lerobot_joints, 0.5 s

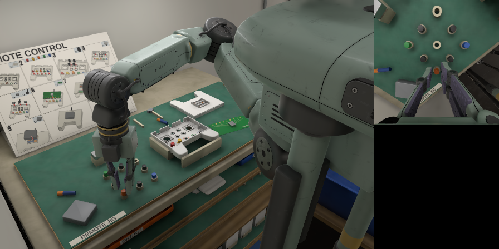R joints 17 110 -79 127 -67 86 148, 454 284 54, 0 0 -100, -59 -81 0, 20. Torso joints 582. Base. Camera -83 432 551, 72 -44 -53, -53 -85 -1
{"j1.pos": 16.7, "j2.pos": 110.3, "j3.pos": -79.2, "j4.pos": 127.2, "j5.pos": -67.3, "j6.pos": 85.9, "j7.pos": 148.0, "grip.pos": 17, "t1.pos": 581.6, "forward.pos": 0.0, "left.pos": 0.0, "turn_left.pos": 0.0}

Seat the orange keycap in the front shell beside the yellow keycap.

{"j1.pos": 16.6, "j2.pos": 110.0, "j3.pos": -80.2, "j4.pos": 127.6, "j5.pos": -68.3, "j6.pos": 85.3, "j7.pos": 148.2, "grip.pos": 8, "t1.pos": 581.6, "forward.pos": 0.0, "left.pos": 0.0, "turn_left.pos": 0.0}
